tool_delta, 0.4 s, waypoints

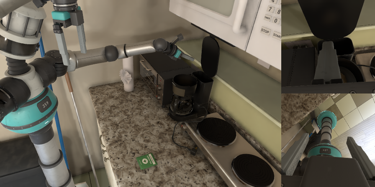R -203 280 604, 0 100 0, -34 0 -94, 80. L 288 526 1083, 82 49 29, 32 2 -95, 0. Camera 907, 0 58 82, 100 0 0

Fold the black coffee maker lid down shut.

R500500500 L604475483505553497501
